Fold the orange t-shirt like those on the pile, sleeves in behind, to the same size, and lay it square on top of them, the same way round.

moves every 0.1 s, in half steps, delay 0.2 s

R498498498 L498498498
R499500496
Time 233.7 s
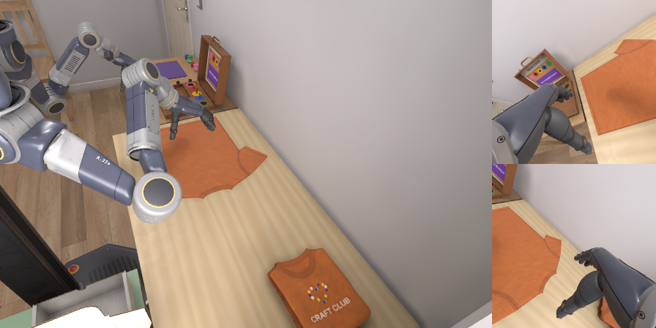C542 R462629430500600500583500556096t515488623i521606624m504606625r487607622l472604602e457611346 L396638515500600500417500444096t515512623i521394624m504394625r487393622l472396602e320641488

R501502494500502500500
R506504487500504500500
R511506478500506500500
R514508472500508500500
R517510467500510500500
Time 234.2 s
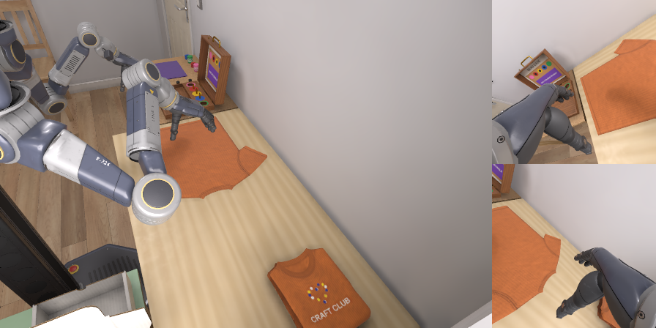C542 R463630428500600500584500554096t515488623i521606624m504606625r487607622l472604602e456613343 L396638515500600500417500444096t515512623i521394624m504394625r487393622l472396602e320641488

R522512460500512500500
R526516454500514500500e480510459
R529518449500516498500
R532518445500518498500
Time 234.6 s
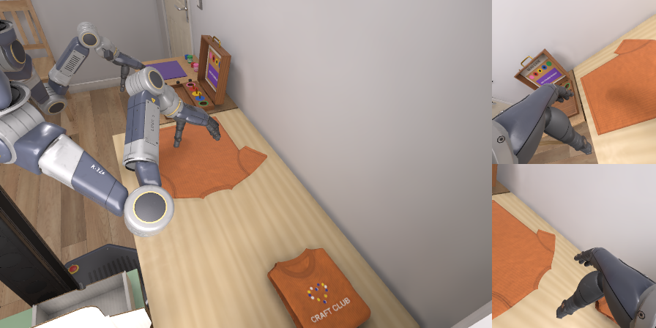C542 R468632420500600500588500547096t515488623i521606624m504606625r487607622l472604602e452615336 L396638515500600500417500444096t515512623i521394624m504394625r487393622l472396602e320641488

R534520440500520500500
R537522436500520500500e467514454
R539522434500522500500e465512455
R540524429500522500500e462514459
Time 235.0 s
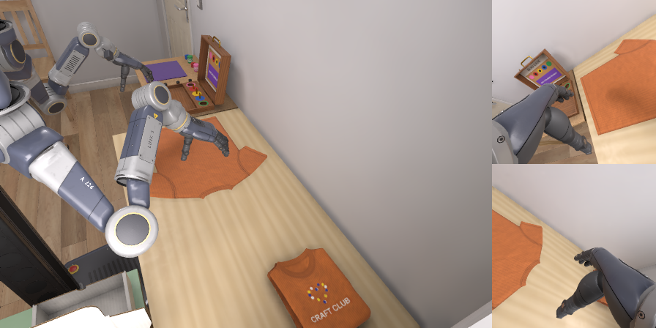C542 R475637408500600500594500534096t515488623i521606624m504606625r487607622l472604602e445619326 L396638514500600500417500444096t515512623i521394624m504394625r487393622l472396602e320641488

R542526427500522500500e458514462
R545526425500524500500e461512467
R545526425500524500500e463512471
R545526423500526498500e466510475
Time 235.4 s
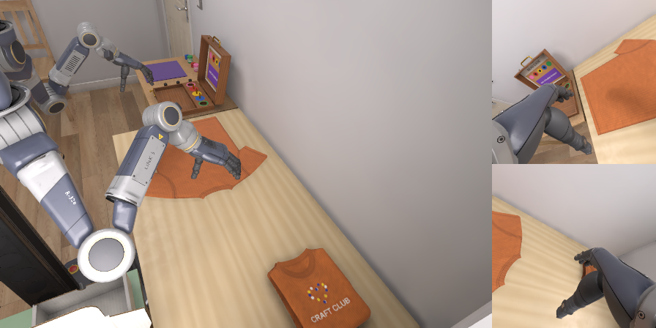C542 R485643392500600500599500517096t515488623i521606624m504606625r487607622l472604602e436622317 L396638514500600500417500444096t515512623i521394624m504394625r487393622l472396602e320641488

R545526423500526498500e469508480
R545528423500526500500e471508484
R547528420500526500500e478506487
R547526420500524498500e482504490
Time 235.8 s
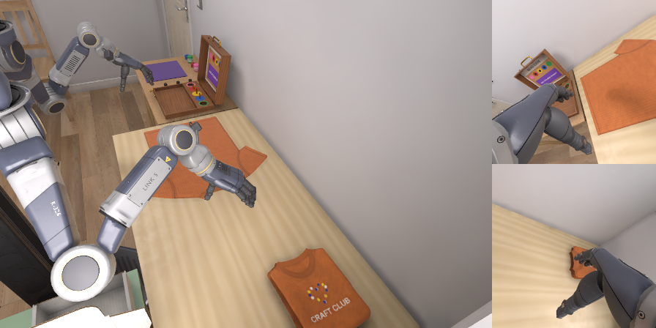C542 R496649375500600500600500497096t515488623i521606624m504606625r487607622l472604602e429624312 L396638514500600500417500444096t515512623i521394624m504394625r487393622l472396602e320641488

R545526423500524498500e487502494
R543526425500524500500e493500497
R544524427500524500500
R542524427498524498500
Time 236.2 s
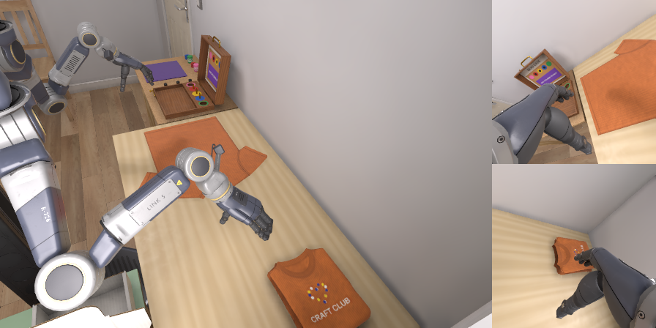C542 R507656357500600501598500478096t515488623i521606624m504606625r487607622l472604602e425625310 L396638514500600500417500444096t515512623i521394624m504394625r487393622l472396602e320641488

R540524431498524498500e506496501
R539522436500522498500e510492501
R537520438500520498500e512492502
R534520440500518498500
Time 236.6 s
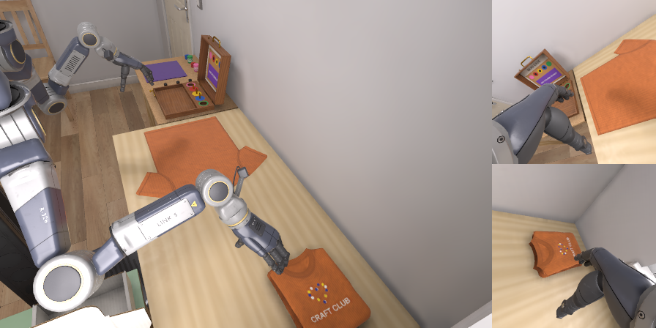C542 R517661342500600500592500461096t515488623i521606624m504606625r487607622l472604602e426624310 L396638514500600500417500444096t515512623i521394624m504394625r487393622l472396602e320641488

R530518445500518500500
R529516451500516500500 L498500500
R526514458500514498500
R520512461500514498500
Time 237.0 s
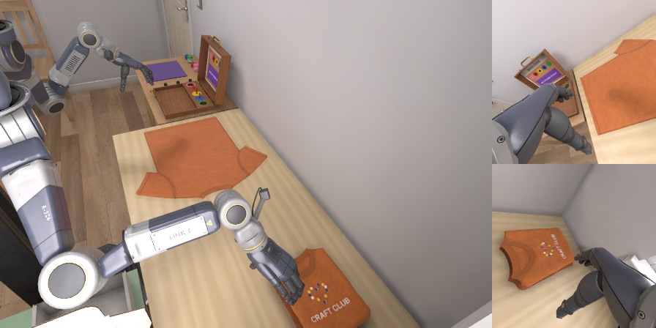C542 R525666329499600501585501448096t515488623i521606624m504606625r487607622l472604602e430623311 L396638514500600500417500444096t515512623i521394624m504394625r487393622l472396602e320641488

R517508467500512498500
R514506474498508500500e514488502
R510504482498506500500e512488500
R504502487
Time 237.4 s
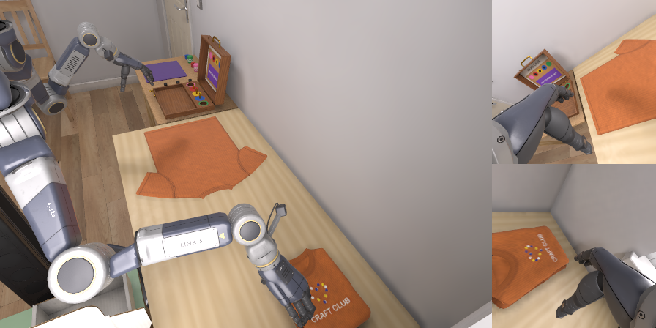C542 R530669321500600501580500440096t515488623i521606624m504606625r487607622l472604602e433621312 L396638514500600500417500444096t515512623i521394624m504394625r487393622l472396602e320641488

R501500494
hold
hold
hold
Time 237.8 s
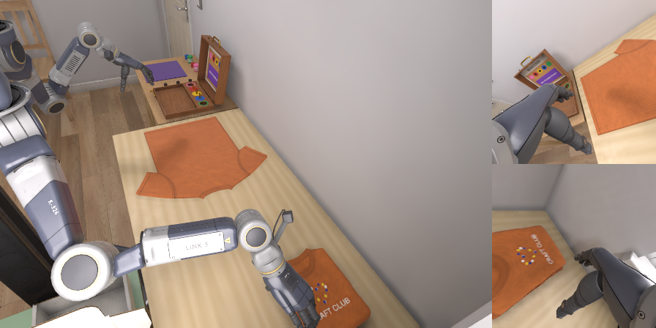C542 R531670318500600500579500439096t515488623i521606624m504606625r487607622l472604602e434620313 L396638514500600500417500444096t515512623i521394624m504394625r487393622l472396602e320641488

hold
hold
R496498499
hold
R496498501
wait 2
R494498503t500505501i500496501m500495500r500495500l500497502 Lt500495501i500504501m500505500r500505500l500503502
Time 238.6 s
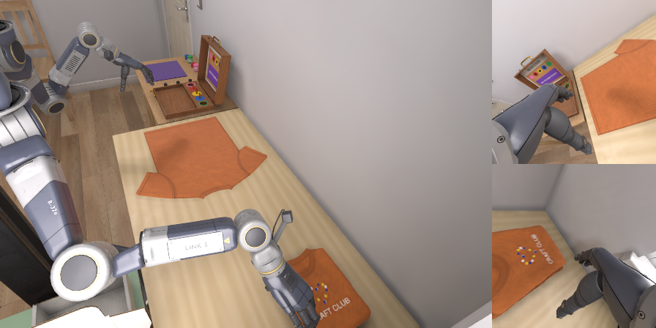C542 R531670318500600500579500439096t515488623i521606624m504606625r487607622l472604602e433621312 L396638514500600500417500444096t515512623i521394624m504394625r487393622l472396602e320641488

R491498505t500512501i500488501m500488500r500488500l500491505 L498502500500502500500t500489501i500512501m500512500r500512500l500509505
R484498513500496500500t500512501i500487501m500488500r500488500 L496504501500504500500t500488501i500513501m500512500r500512500
R479498519500494500500t500512500i500489500m500488500r500488500l501491504 L496506501500504500500t500487500i500511500m500512500r500512500l501509504
R471498524500492500500t500512500i500489500m500488500r500488500l501490503 L496506503500506500500t500488500i500511500m500512500r500512500l501510503
R466498529500490500500t500512500i500489500m500488500r500488500l500490502 L496508503500506498500t500488500i500511500m500512500r500512500l500510502
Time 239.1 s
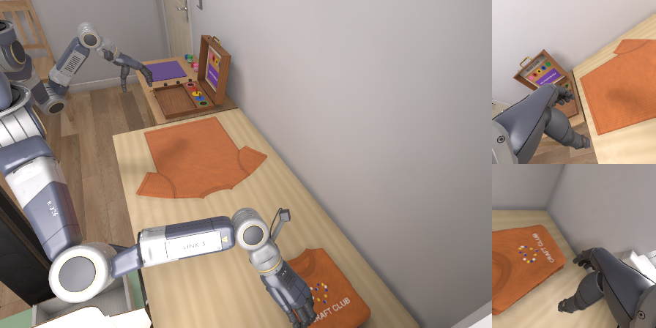C542 R529670320500600500580500440078t515500624i521593626m504594625r488594622l472596607e431622312 L396639514500600500416500446079t515500624i521407626m504406625r488405622l472404607e320642488

R461500536500488500500t500512500i500489500m500488500r500488500l500488501 L496510503500508498500t500487500i500511500m500512500r500512500l500512501
R455500539502486500500t500511500i500489500m500488500r500488500l500488500e469516493 L496512503500510500500t500489500i500511500m500512500r500512500l500512500
R452500544502486500500t500509500i500495500m500495500r500495500l500490500e467516493 L497512505500510500500t500490500i500510500m500511500r500510500l500511500
R446500548500484500500t500502500i500494500m500495500r500495500l500496500e465518497 L497514505500510500500t500498500i500506500m500505500r500505500l500504500
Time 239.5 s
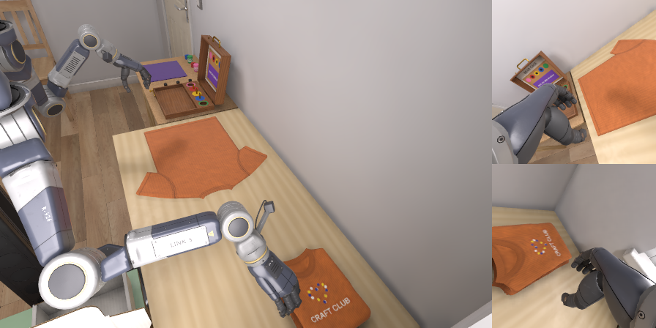C542 R521670328500600500585500447049t515515624i521579626m504579625r488579622l472581609e424626310 L395641515500600500413500451049t515485625i521421626m504421625r488421622l472419609e319643486

R443500553500482500500t500502500m500497500l500498500e464522499 L495516505500512500500t500498500i500503500m500503500r500503500l500503500
R440500557500482500500t500502500m500498500e464522499 L495516505500514500500i500502500l500501500
R434502560500480500500t501510498i500494499m500497499e462522502 L497518505500514500500t500493499i500505499m500503499
R432502563500478502500t500502500i500499500m500499500e460520504 L497518505500514498500t500498500i500501500m500501500
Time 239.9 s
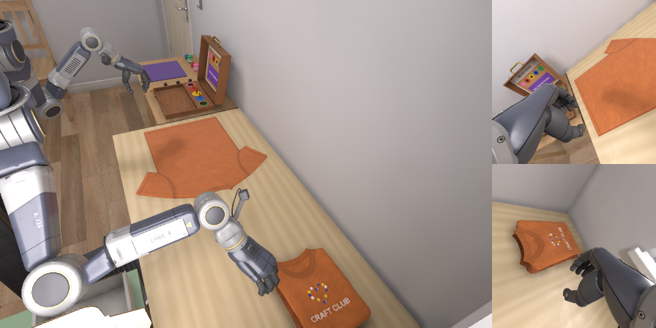C542 R509670339501600500591499458037t515520625i521572626m504572625r488573622l472574609e416631310 L395644516500600500409500458035t515479625i521429626m504429625r488428622l472426609e317644484

R430502563500478502500i500501500e462518506 L495518505500514498500i500499500
R427502565500478500500e462516506 L495520505502516500500m500499500
R425502568500478500500e466516505 L496520503502516500500m500499500
R425500570500476502500t500499500e474508502 L497520505500516500500
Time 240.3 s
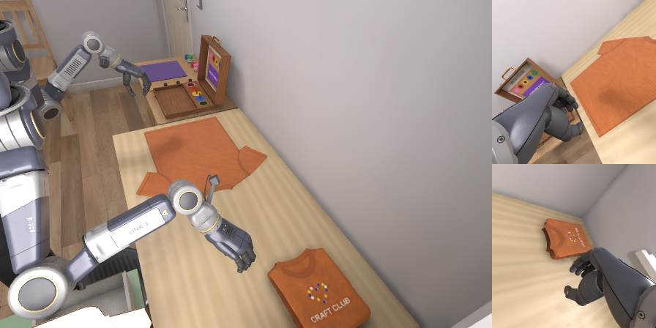C542 R494671353501600500596499474032t515524624i521570625m504571625r488572622l472574609e406636311 L394649517500600500405500469031t515476624i521430625m504430625r488429622l472427609e316645481

R424500572500476502500e493484481 L497522505500516500500
R422502572500476500500e521460463 L495522507500516500500
R422504572500476502500e543450461 L497520505500518500500
R422502572500476502500e561450475 L497520505500518500500
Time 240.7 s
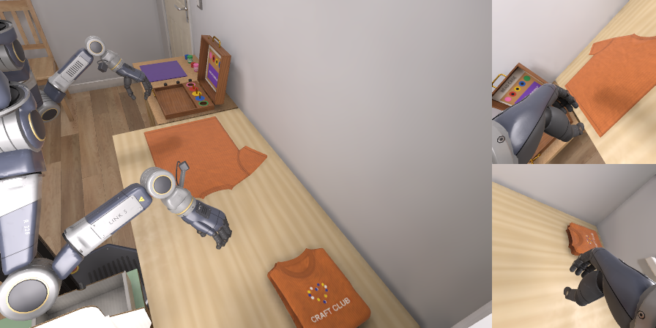C542 R477671369501600500600499492034t515522624i521571625m504571625r488572622l472574609e405633307 L394654518500600500402500481032t515477624i521430625m504430625r488429622l472427609e315645480

R422502572500476502500e570460492 L495522505500516500500
R422502572500476502500e558488512 L495522505500516500500
R422502572502476500500e537514531 L497520505500518500500
R423502570502476500500 L497520505500518500500
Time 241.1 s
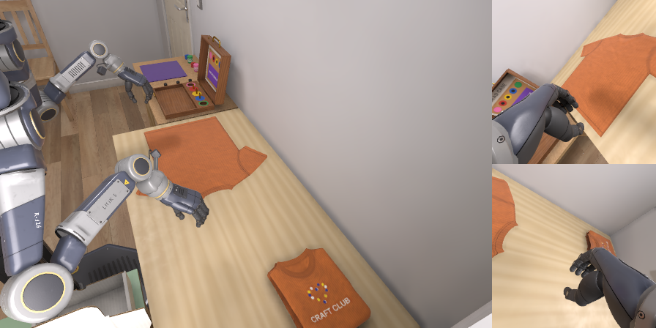C542 R460672385500600499599500510034t515522624i521571625m504571625r488572622l472574609e418625306 L393659520500600500400500495032t515477624i521430625m504430625r488429622l472427609e314645481

R425502568500476500500 L497520505500516498500
R427502567500478502500 L497520505500514498500
R429502565500478502500 L497518505500514500500
R432502563500478500500 L496518503500516500500
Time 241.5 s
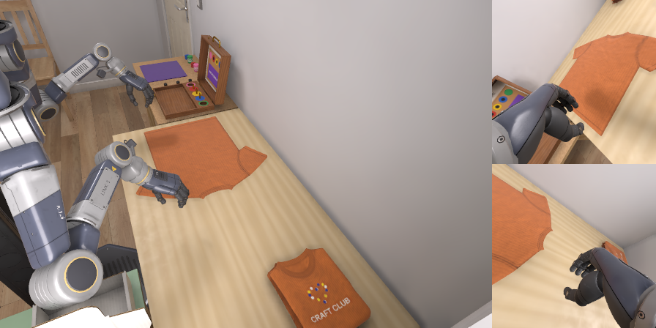C542 R443672401501600500596499528034t515522624i521571625m504571625r488572622l472574609e423633316 L393664521500600500400500508032t515477624i521430625m504430625r488429622l472427609e314644481

R436502558500480500500 L496518503502514500500
R437502556500482500500 L496516503500512500500
R443502553500482500500 L496514503500512500500
R446500548500482500500 L496514503500512500500
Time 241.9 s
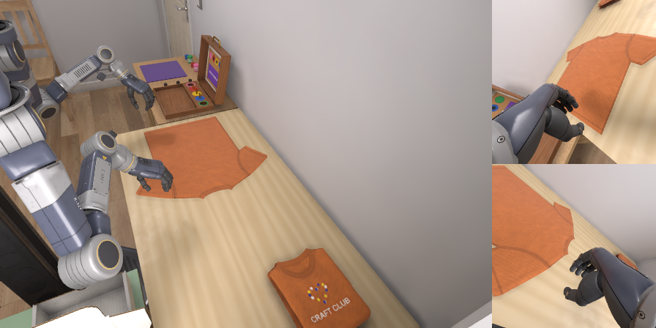C542 R428673414500600500590500543034t515522624i521571625m504571625r488572622l472574609e423641331 L393668522500600500402500519032t515477624i521430625m504430625r488429622l472427609e314644483

R452500544500484500500 L498512502500512500500
R455500539502488500500 L498510502500510500500
R461502534502488500500 L498510500500508500500
R466500529500488500500 L498508500502506500500
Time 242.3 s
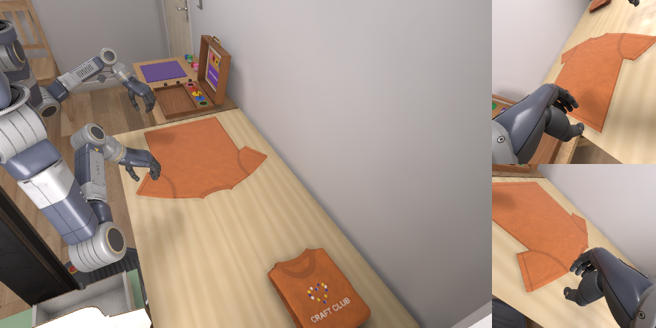C542 R417673425500600499584500554034t515522624i521571625m504571625r488572622l472574609e418648342 L392671523500600500404500528032t515477624i521430625m504430625r488429622l472427609e314643484

R473500524500492500500 L498506500502506500500
R479500519502494502500 L498504498500506500500
R486500512 L500502498
R491500505500498500500 L500502498
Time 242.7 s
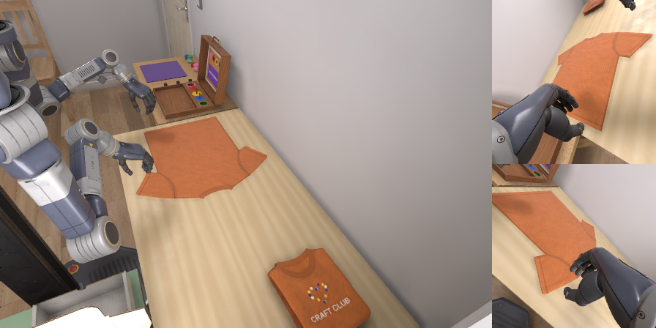C542 R410673432500600499580500560034t515522624i521571625m504571625r488572622l472574609e412651347 L392673524500600500406500533032t515477624i521430625m504430625r488429622l472427609e315642485

R494500501500498500500
hold
hold
hold
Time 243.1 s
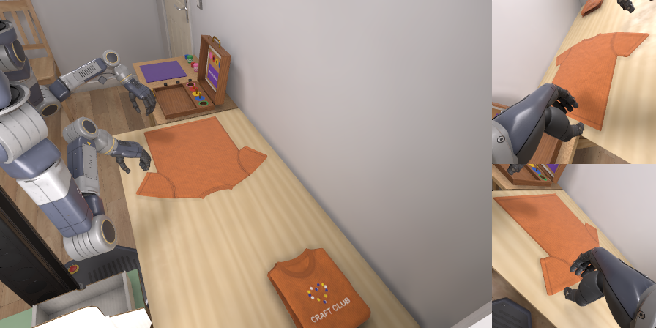C542 R408674434500600500579500562034t515522624i521571625m504571625r488572622l472574609e411652348 L392674524500600500406500534032t515477624i521430625m504430625r488429622l472427609e315642485

hold
R501498496 L499496496
hold
R499500496
R499500496
hold
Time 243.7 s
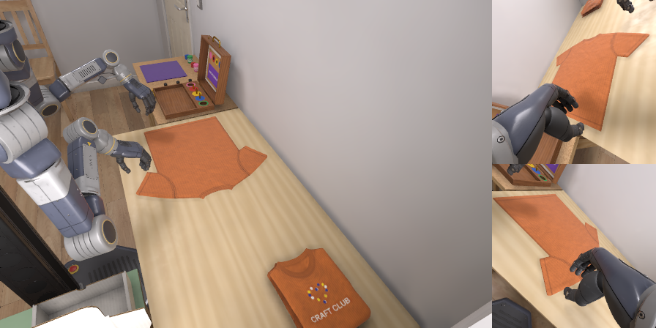C542 R408673433500600500579500562034t515522624i521571625m504571625r488572622l472574609e412651348 L392673523500600500406500534032t515477624i521430625m504430625r488429622l472427609e315642485

hold
R500504498e492506499 L499502496
R500516498e492518499 L499514496e495512505
R500530498e498532500 L500530498e495528505
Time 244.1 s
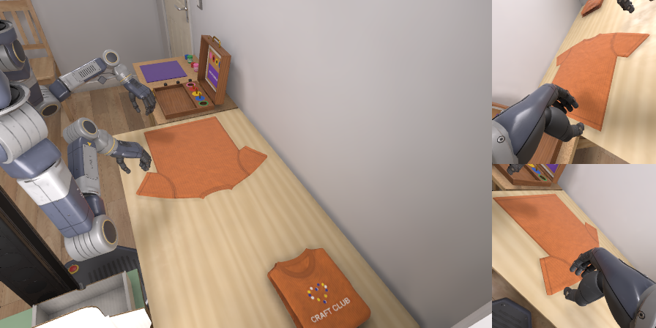C542 R408674433500600500579500562034t515522624i521571625m504571625r488572622l472574609e411652347 L392674523500600500406500534032t515477624i521430625m504430625r488429622l472427609e315643485

R500544498e504540499 L498544498e500540502
R500552498e508540497 L500552498e502544498
R500546498e504540497 L500546498e502542500
R499542496e500540500 L500538498e502540500
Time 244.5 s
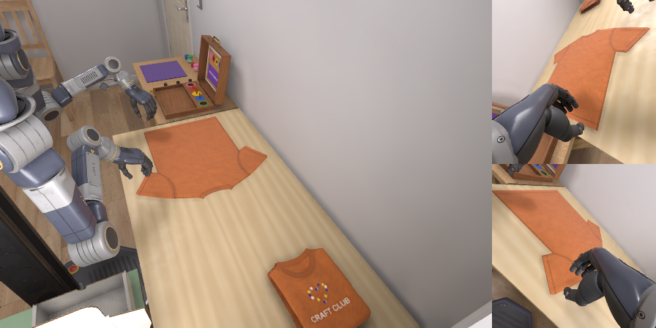C542 R408683433500600500579500562034t515522624i521571625m504571625r488572622l472574609e412660347 L392683523500600500406500533032t515477624i521430625m504430625r488429622l472427609e314651485

R497540496e500540500 L500536498e502540502
R500534498e496542501 L499534496e500538502
R500522498e488542504 L499524496e499534506
R500508498 Le499516506
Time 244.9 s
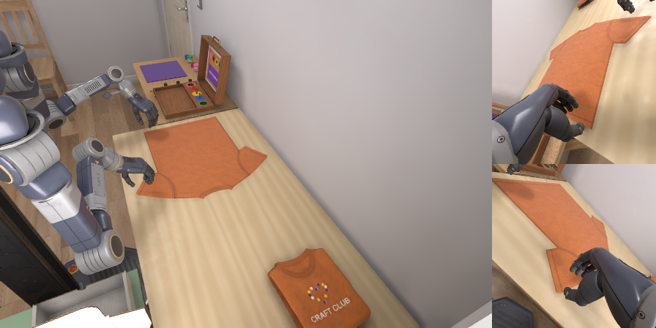C542 R408692433500600500579500562034t515522624i521571625m504571625r488572622l472574609e412669347 L392692523500600500406500534032t515477624i521430625m504430625r488429622l472427609e314660485

hold
hold
hold
hold
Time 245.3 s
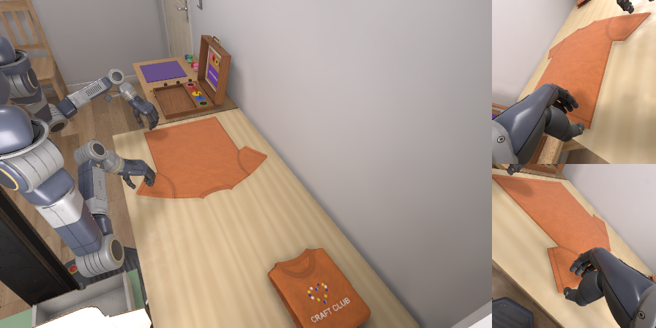C542 R408693433500600500579500562034t515522624i521571625m504571625r488572622l472574609e411672347 L392693523500600500406500534032t515477624i521430625m504430625r488429622l472427609e314662486

R500504498 L500502498
R500508498 L500506498
R500512498 L500512498
R500518498 L500516498
R500522498 L500520498
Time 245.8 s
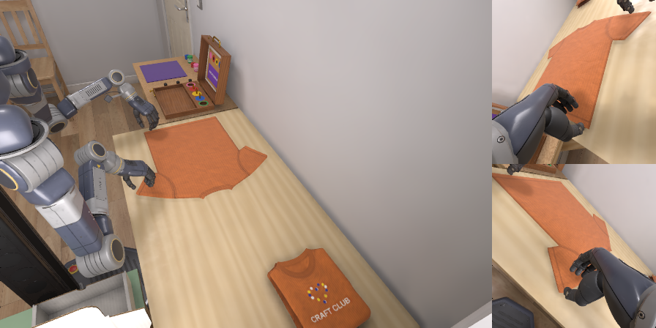C542 R408695433500600500579500562034t515522624i521571625m504571625r488572622l472574609e412671347 L392695523500600500406500534032t515477624i521430625m504430625r488429622l472427609e314662485

R502522498 L500520498
R502520500 L500520498
R500518498 L500518498
R500512498 L499512496
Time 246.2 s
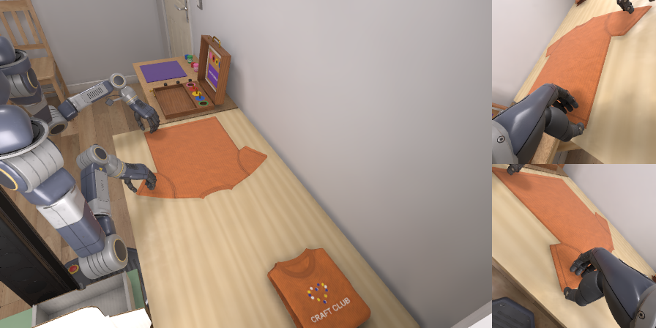C542 R409700433500600500579500562034t515522624i521571625m504571625r488572622l472574609e414670346 L392699523500600500406500533032t515477624i521430625m504430625r488429622l472427609e315663483

R500508498 L499508496
L500504498
R500504498
hold
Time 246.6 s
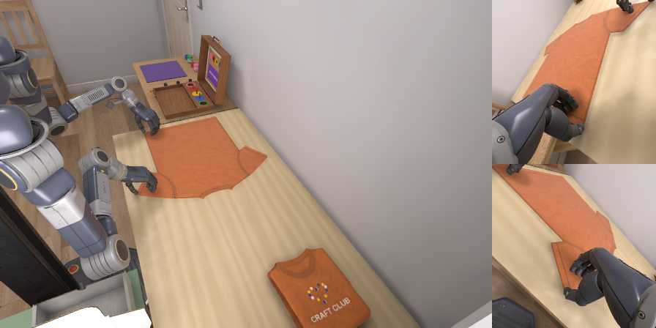C542 R409702433500600500579500562033t515522624i521571625m504571625r488572622l472574609e415670345 L392702523500600500406500533032t515477624i521430625m504430625r488429622l472427609e315664483

hold
R500504500t500504500i500496500m500496500r500495500l500496500 L502502498t500495500i500504500m500504500r500504500l500504500
R502504500t500505500i500495500l500495500 Li500505500r500505500l500505500
R502504502t500505500m500496500r500495500l500495500 L504502497t500495500i500505500m500504500r500505500l500505500
R502504502t500505500i500495500m500496500r500495500l500495500 Lt500495500i500505500m500504500r500505500l500505500
R502504500t500504500i500495500m500496500r500495500l500495500 L502502498t500495500i500505500m500504500r500505500l500506500
